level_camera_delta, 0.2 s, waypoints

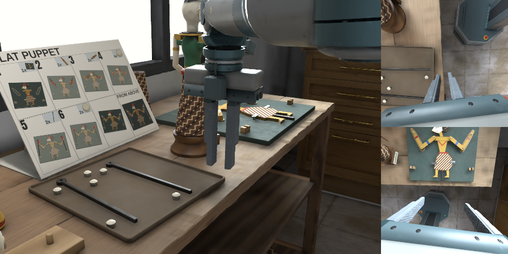R 397 79 1127, 0 100 0, 64 0 76, 128. L 55 269 637, 0 100 1, 89 1 -45, 24. Base. Camera 365, 0 31 95, 100 0 0

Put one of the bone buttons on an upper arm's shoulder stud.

R500500502500500500500 L496500502499500500500
